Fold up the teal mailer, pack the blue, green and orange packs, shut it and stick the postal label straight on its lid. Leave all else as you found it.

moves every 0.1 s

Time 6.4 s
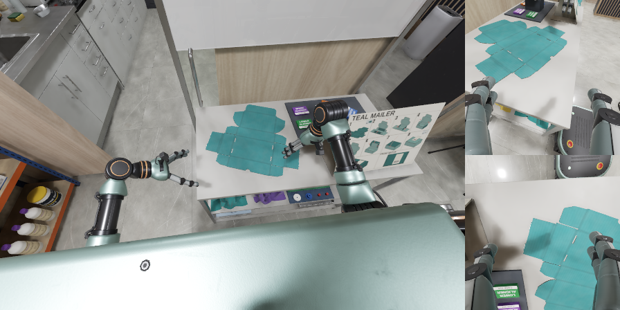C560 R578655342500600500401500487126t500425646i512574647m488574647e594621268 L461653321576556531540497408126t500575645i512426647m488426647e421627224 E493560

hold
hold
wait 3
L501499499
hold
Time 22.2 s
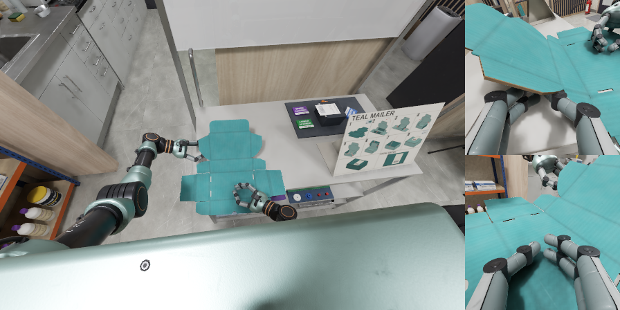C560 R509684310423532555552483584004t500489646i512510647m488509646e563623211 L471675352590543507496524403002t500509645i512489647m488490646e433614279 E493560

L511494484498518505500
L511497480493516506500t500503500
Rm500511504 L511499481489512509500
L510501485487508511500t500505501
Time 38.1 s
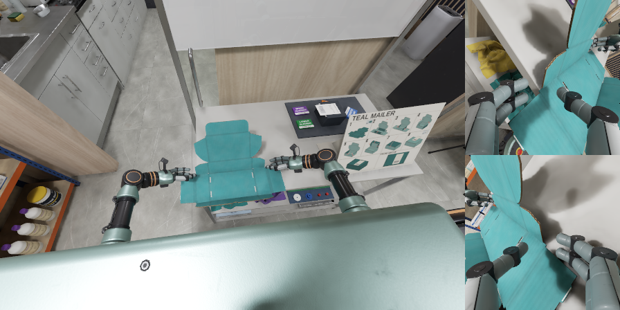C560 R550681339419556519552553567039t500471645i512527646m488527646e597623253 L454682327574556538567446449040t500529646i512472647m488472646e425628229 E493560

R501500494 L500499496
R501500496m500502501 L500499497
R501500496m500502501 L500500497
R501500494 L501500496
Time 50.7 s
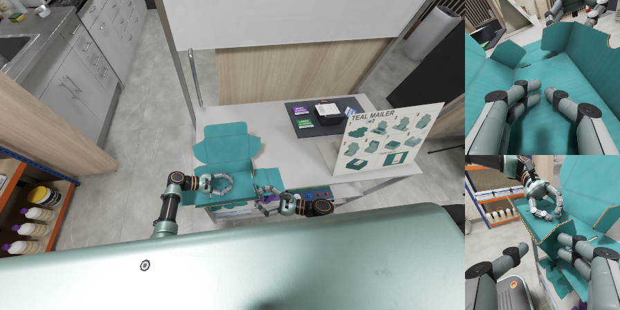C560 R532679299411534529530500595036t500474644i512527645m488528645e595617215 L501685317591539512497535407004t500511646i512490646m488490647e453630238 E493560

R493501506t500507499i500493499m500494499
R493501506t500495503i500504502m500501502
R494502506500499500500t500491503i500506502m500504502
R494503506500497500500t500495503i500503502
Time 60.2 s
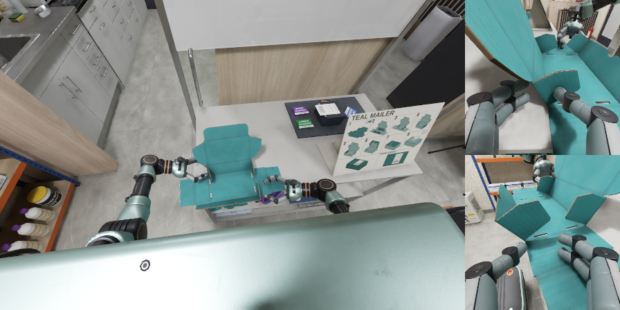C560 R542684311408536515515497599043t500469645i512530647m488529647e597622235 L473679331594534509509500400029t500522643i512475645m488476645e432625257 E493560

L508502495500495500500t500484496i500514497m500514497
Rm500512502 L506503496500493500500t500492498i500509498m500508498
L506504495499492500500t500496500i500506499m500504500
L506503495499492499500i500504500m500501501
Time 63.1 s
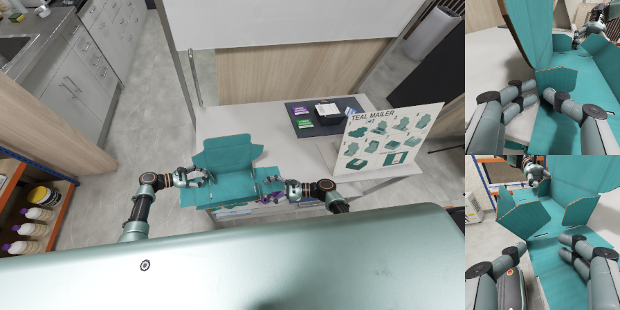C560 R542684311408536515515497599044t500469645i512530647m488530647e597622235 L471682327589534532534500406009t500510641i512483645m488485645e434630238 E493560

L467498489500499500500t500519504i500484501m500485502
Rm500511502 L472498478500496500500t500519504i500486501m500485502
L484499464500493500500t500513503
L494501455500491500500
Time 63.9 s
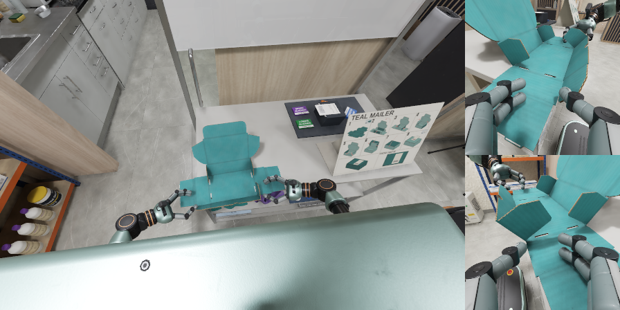C560 R542684312408536515515497599044t500469645i512530647m488531647e597622236 L460682294579534551554500416046t500532645i512469646m488469647e423621201 E493560

Rm500510502 L502502453500493500500
L505503455500496500500
L510503456
L520504468500499499500
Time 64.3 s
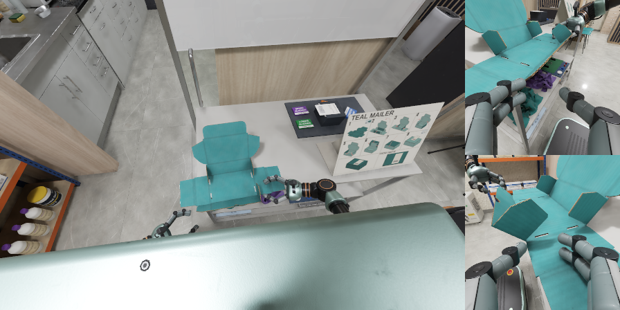C560 R542684312408536515515497599044t500469645i512530647m488531647e597622236 L463683275576534555558500419047t500533645i512469646m488469647e424612185 E493560

Rm500509502 L532506488
L531505501
L516502505
Rm500508502
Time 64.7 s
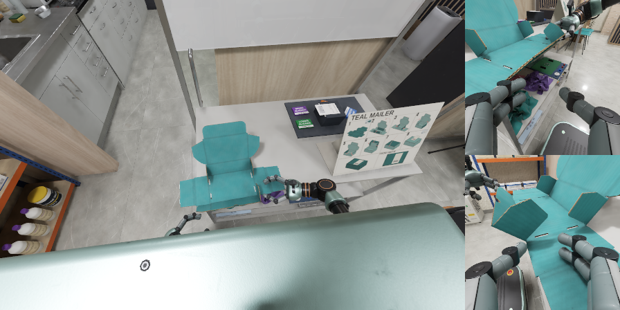C560 R542684312408536514514497599044t500469645i512530647m488531647e596622236 L473684273576534555559500419047t500533645i512469646m488469647e435613182 E493560

hold
hold
Rm500508502
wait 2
L500501502
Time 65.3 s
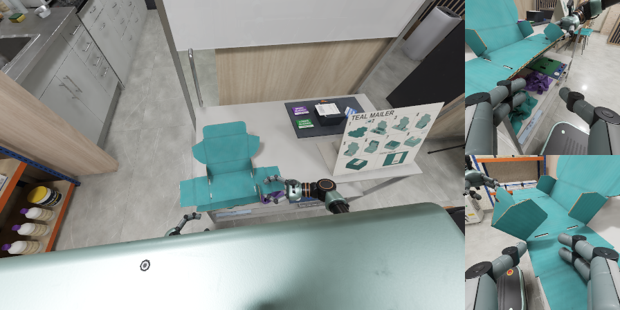C560 R542684312408536515515497599044t500469645i512530647m488531647e597622236 L473684274576534555559500419047t500533645i512469646m488469647e435613182 E493560

hold
Rm500507501
hold
L500499503t500504500i500495500m500496500
Rm500507502 L503496512t500505500m500495500
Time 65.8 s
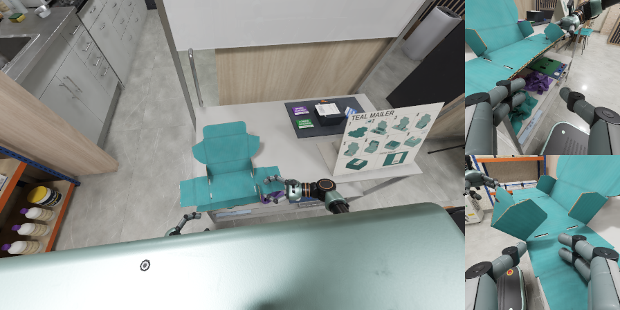C560 R542684312408536515515497599044t500469645i512530647m488531646e597622236 L473684274576534555559500419050t500534645i512467646m488467647e435613182 E493560

L505492522499499500500
Rm500506502 L506491528
L507492528i500498501
L513491525
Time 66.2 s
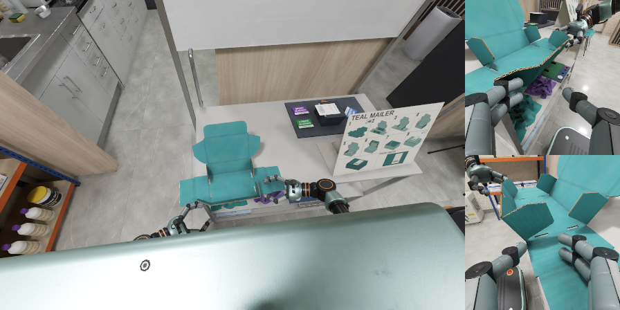C560 R542684312408536515515497599044t500469645i512530647m488531646e597622236 L476680285576534556559499420056t500537645i512465646m488464647e438616186 E493560

L519491522i500499501
L516494516t500496500i500503500m500503500
Rm500506503 L509498511t500492499i500506499m500506499
L505501509t500484497i500512498m500512498
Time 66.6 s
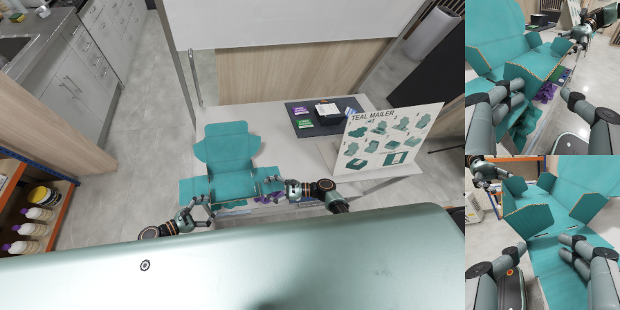C560 R542684312408536515515497599044t500469645i512530647m488530647e597622236 L481678290576534556560499420047t500532645i512468646m488468646e444619190 E493560

L504501509t500484496i500513498m500513498
Rm500506502 L505501510t500490498i500508499m500508499
L505501509t500505503i500497502m500497502
L504502509500501501500i500495503m500496502
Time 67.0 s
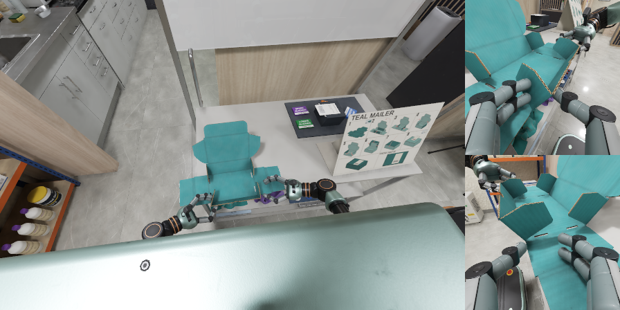C560 R542684312408536515515497599044t500469645i512530647m488530647e597622236 L483679294576534556559499420032t500524644i512475646m488475646e447620193 E493560

L503503510500503500500t500505503i500497502m500498502
L503504510500503500500t500497500i500503500m500503500
L503505509500503500500t500493498i500505499m500505499
L503505509500503500500
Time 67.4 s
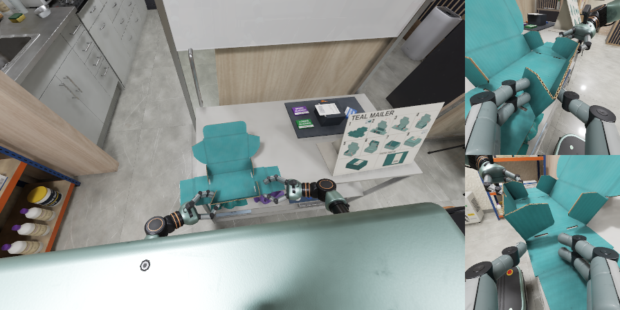C560 R542684312408536515515497599044t500469645i512530647m488530647e597622236 L484681297578534552556500417032t500525645i512475647m488476646e447623197 E493560

L503504509500503500500t500493498i500504499m500504499
L504503507500503500500t500494499i500505499
Rm500505501 L506502505500503500500t500494499m500504499
L506502504500503500500t500494499i500505499m500505499
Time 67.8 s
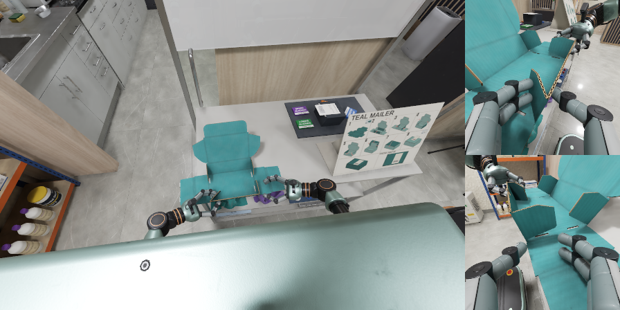C560 R542684312408536515515497599044t500469645i512530647m488531647e597622236 L486682299581533549552500414023t500519644i512479646m488479645e448624201 E493560

L506502503499503500500t500494499i500505499m500506499
Rm500504501 L506501503t500494499i500505499m500506499
L506501502500502500500t500494498i500505499m500506499
L505500501t500493498i500505499m500506499
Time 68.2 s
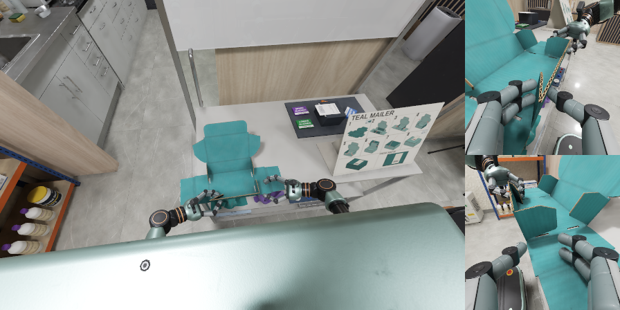C560 R542684312408536515515497599044t500469645i512530647m488531646e597622236 L488682299582534546549500413013t500514643i512485645m488484645e449625203 E493560

Rm500503502 L504500501500502500500t500493498i500505499m500506499
L503500502t500494499i500505499m500506499
Lt500494499i500505499m500507499
Lt500494499i500505499m500508498
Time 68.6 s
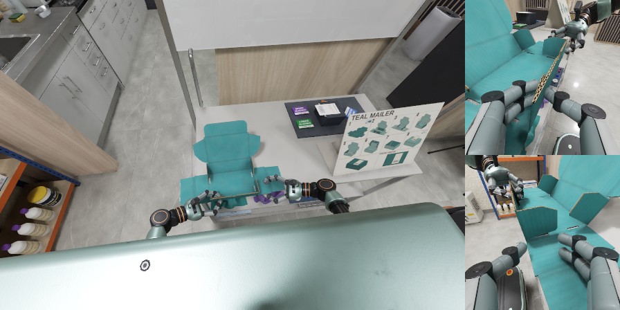C560 R542684312408536515515497599044t500469645i512530647m488531647e597622236 L489682298583534545548500412005t500510642i512489644m488486645e449625203 E493560

Lt500493497i500506498m500510497
Lt500491497i500507498m500511497
Rm500503501 L502500502t500490496i500507497m500511496
Li500508497m500512496
Lt500489495i500509496
Rm500502502 L500500502t500492497i500507497m500509497
L498500502t500495498i500504498m500506498
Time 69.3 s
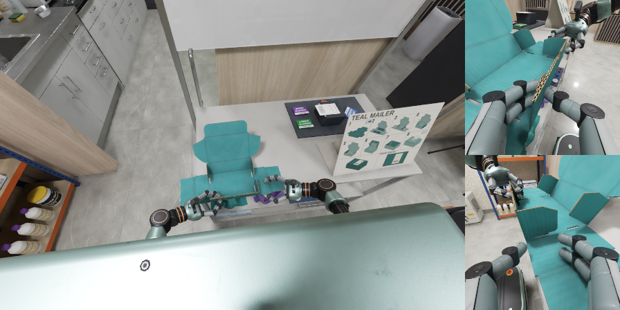C560 R542684312408536515515497599044t500469645i512530647m488531647e597622236 L489682298583534545547500412004t500510643i512490644m488487645e449625203 E493560

L497500502t500498499i500501499m500502499
L496500502t500500499i500499500m500499500
L495500502t500501500i500498500m500498500
L493500501t500499499i500499500m500499500
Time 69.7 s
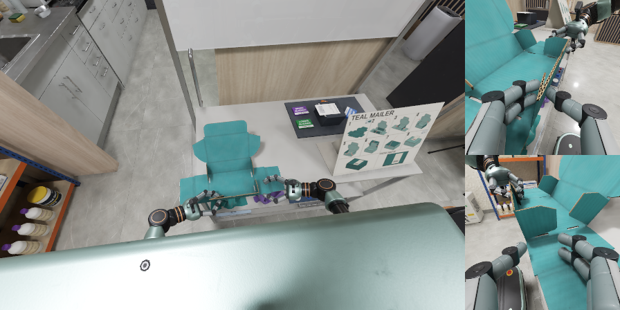C560 R542684312408536515515497599044t500469645i512530647m488530647e596622236 L487682298583534545548500412008t500513643i512489644m488486646e448625203 E493560

Rm500502501 L488500500t500499499i500498500m500499500
L483500500t500500499i500497500m500497500
L482500500m500497499
L484500499i500498500
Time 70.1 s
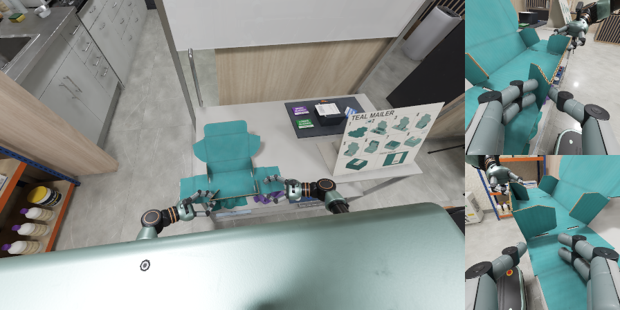C560 R542684312408536515515497599044t500469645i512530647m488530647e597622236 L481682298583534545548500412015t500516644i512485645m488483645e442625203 E493560

L487500498t500498498m500499500
L486500497t500502499i500495501m500496501
L477495494t500513500i500487501m500489501
Rm500502500 L470492492t500517502i500487502
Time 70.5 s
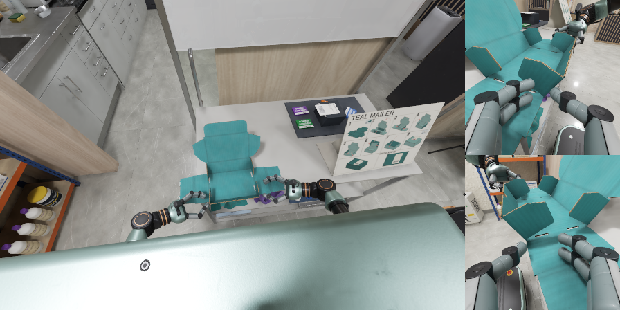C560 R542684312408536515515497599044t500469645i512530647m488530647e597622236 L472680295583534545548500412028t500523643i512478645m488476646e435624201 E493560

L478494494t500512502i500490501m500492500
hold
Lt500501501i500497500m500498500
hold
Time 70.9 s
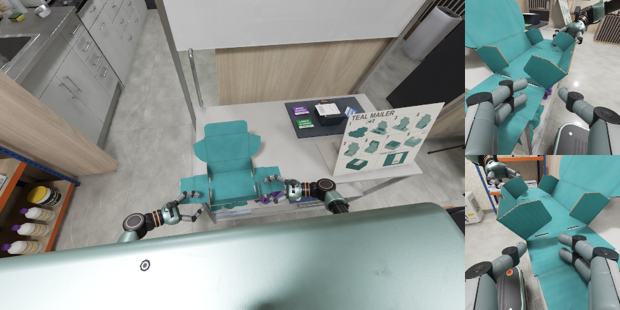C560 R542684312408536515515497599044t500469645i512530647m488531646e597622236 L469679294583534545548500412043t500531645i512471646m488471646e429622199 E493560

Rm500501502
hold
L500500500
hold
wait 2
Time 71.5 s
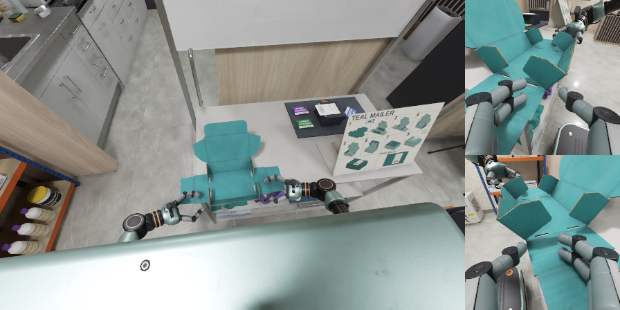C560 R542684312408536515515497599044t500469645i512530647m488530647e597622236 L469680294583534545548500412044t500531645i512470646m488471646e429622199 E493560

L496501514500505500500t500508500i500492500m500491500
L493502527500510499500
L494503534500514499500
L498503533501516499500
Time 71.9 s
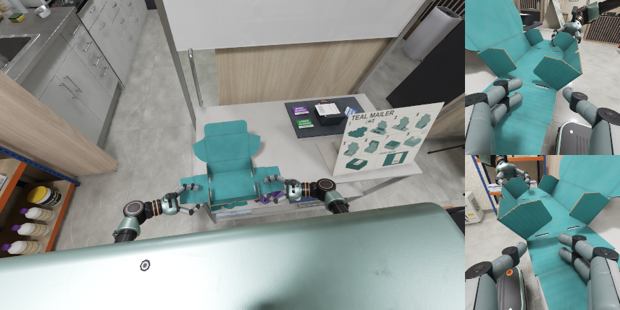C560 R542684312408536515515497599044t500469645i512530647m488530647e597622236 L467680303588532534536499407058t500538645i512463646m488463646e427626213 E493560

L500503531501517499500
L500502530500517499500
L500501518500510499500
L501500507500503500500
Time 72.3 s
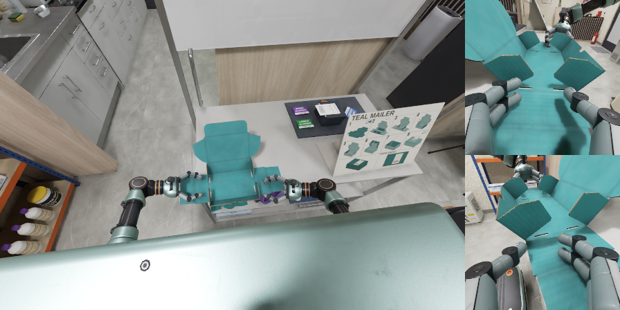C560 R542684312408536515515497599044t500469645i512530647m488530647e597622235 L467681313594530515516500401060t500539645i512462646m488462646e428629235 E493560

L500500500
hold
Rm500503501
hold
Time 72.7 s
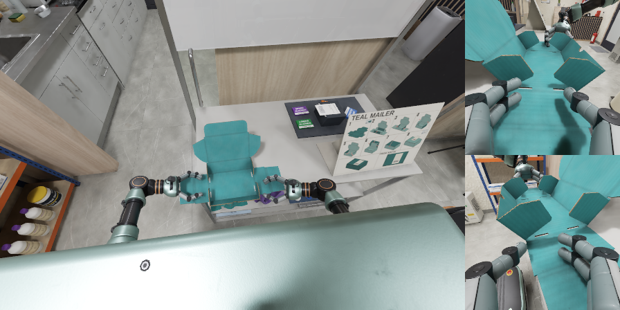C560 R542684312408536515515497599044t500469645i512530647m488530647e597622236 L467681313594530515515500401060t500539645i512462646m488462646e428629236 E493560

Lt500504501i500496501m500497501
Lt500520501i500480501m500480501
Lt500541495i500457495m500462497
Lt500553484i500451488m500447486
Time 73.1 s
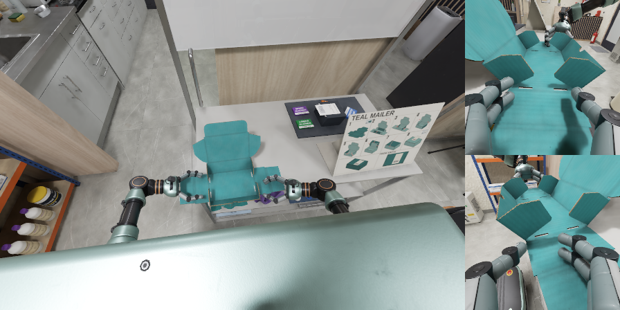C560 R542684312408536515515497599044t500469645i512530647m488530646e597622235 L467681313594531515515500401097t500558646i512443648m488444648e428629235 E493560

Lt500544479i500456482m500454481
Lm500471484
Rm500502502 Lt500510492i500486490
Lt500507494
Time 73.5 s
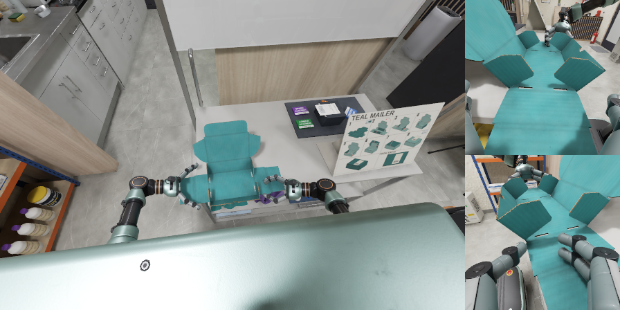C560 R542684312408536515515497599044t500469645i512530647m488530646e597622235 L467681313594531515515500401126t500596631i512400631m488399630e428629235 E493560

hold
Lt500502497
L506502502
L516506504
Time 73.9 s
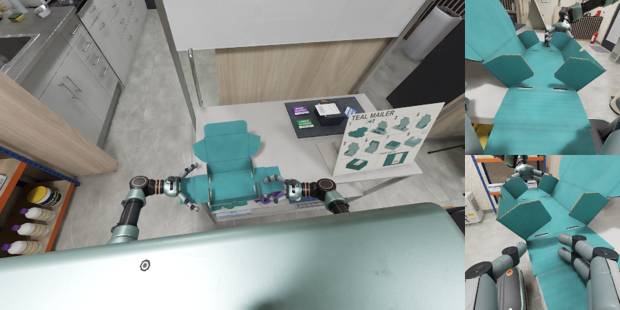C560 R542684312408536515515497599044t500469645i512530647m488530647e597622235 L468682313594531515515500401126t500602626i512400630m488398629e428629236 E493560

L523508506t500499501i500501501m500501501
Rm500503501 L524508506t500495504i500504503m500504503
L521505505t500499501i500501501m500501501
L518503504t500495504i500505503m500504503
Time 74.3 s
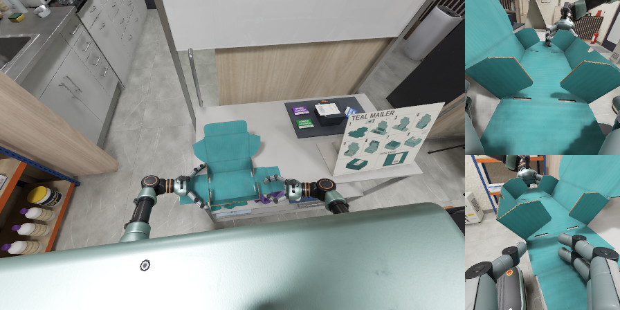C560 R542684312408536515515497599044t500469645i512530647m488530647e597622235 L477685315594530515515500401126t500599628i512402632m488400631e435630238 E493560

L513501502t500497503i500503501m500502501
L506499501m500504502
L501498500t500501499i500498499m500503501
L499498499m500504502
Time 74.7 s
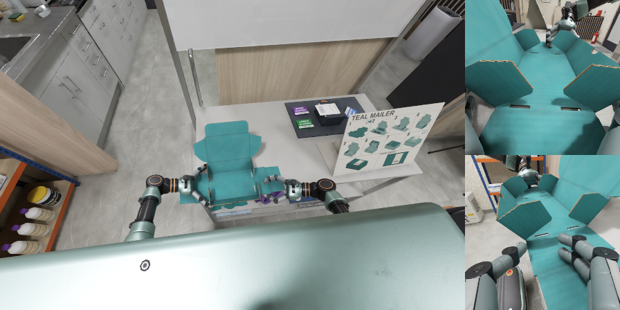C560 R542684312408536515515497599044t500469645i512530647m488530646e597622235 L480684316594530515515500401126t500598629i512404633m488404633e437630238 E493560

Lm500505502
L499499500m500505503
L499498500m500505503
Lt500497502i500502501m500502501
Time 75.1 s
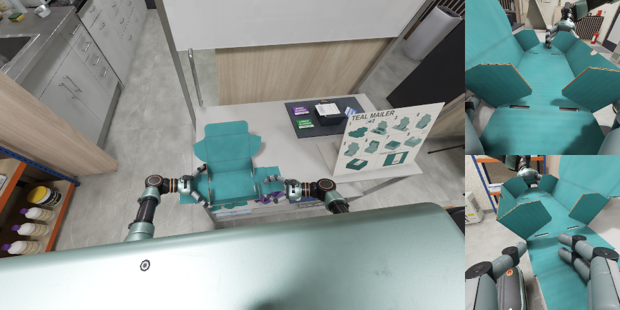C560 R542684312408536515515497599044t500469645i512530647m488530646e597622235 L480684316594531515515500401126t500599628i512401631m488409635e437630238 E493560

L500499499t500490507i500508506m500508504
L500498499t500482511i500514509m500514507
L500498500t500480511i500516510m500516507
L501498501t500483509i500516508m500514506
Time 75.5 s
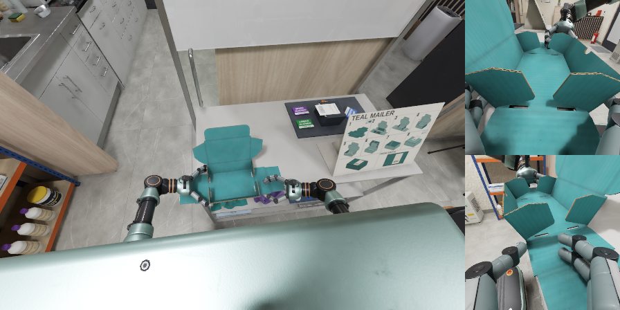C560 R542684312408536515515497599044t500469645i512530647m488530646e597622235 L479683315594531514515500401126t500586636i512410637m488421641e437630237 E493560

L502498501t500484508i500515506m500515506
L503498501t500481509i500517507m500521508
L504498501t500482508m500522508
L505498501t500482508i500518508m500524509
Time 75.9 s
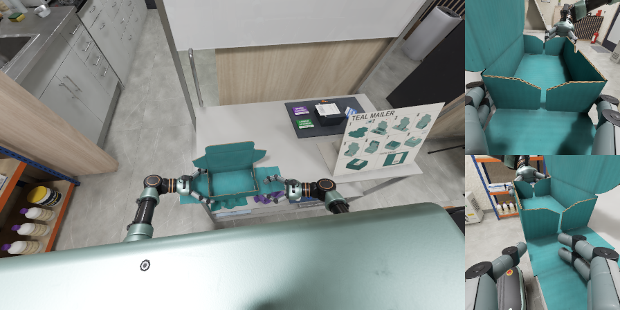C560 R543684312408536515515497599044t500469645i512530647m488530646e597622235 L479683315594531514515500401126t500575643i512427645m488428645e437630236 E493560

L505498501t500482507i500515506m500525508
L505499501t500479507i500517506m500527506
Lt500478507i500517505m500528504
L505499501i500518505
L505500501t500478507
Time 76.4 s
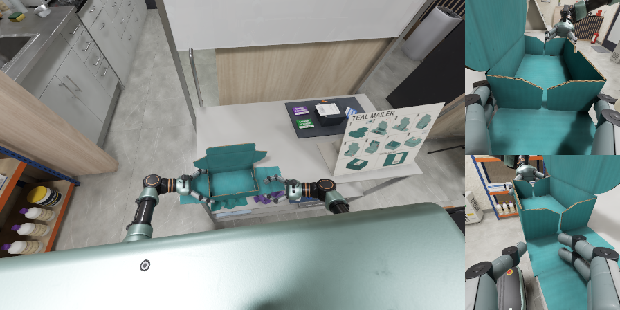C560 R543684312408536515515497599044t500469645i512530647m488530646e597622235 L479682315594531515515500401126t500578644i512430647m488430647e437630236 E493560

Rm500503502 L505502501
hold
L505502500t500479507i500519505
L505502500499500503500
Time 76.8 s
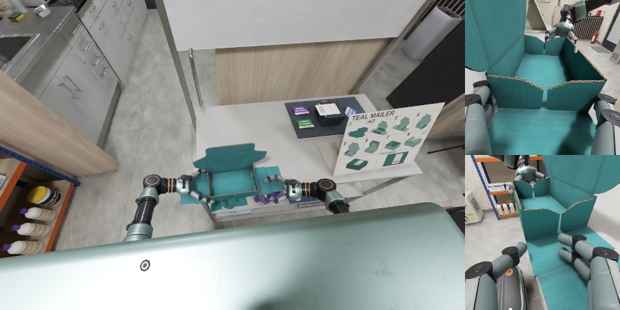C560 R543684312408536515515497599044t500469645i512530647m488530646e597622235 L479683315594531515515500401126t500578644i512430647m488431647e437630237 E493560

L506501501498500508500
Rm500503502 L506500500498500509500
L506500500499500505500i500520505
hold
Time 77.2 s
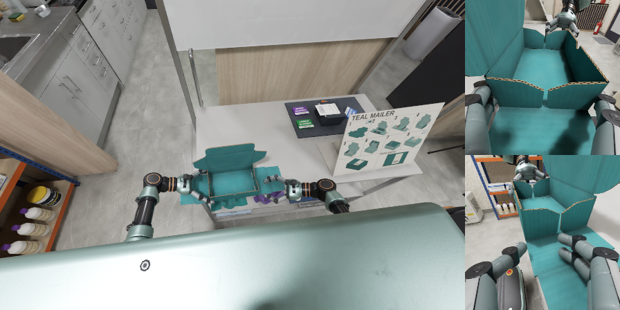C560 R543684312408536515515497599044t500469645i512530647m488530646e597622235 L479683315591539514515500401126t500579643i512431647m488431647e438630235 E493560

hold
R503495500498499499500 L505501501
R506483502500499500500
R507473508507497503500m500500501 Lt500478507i500521505m500524504
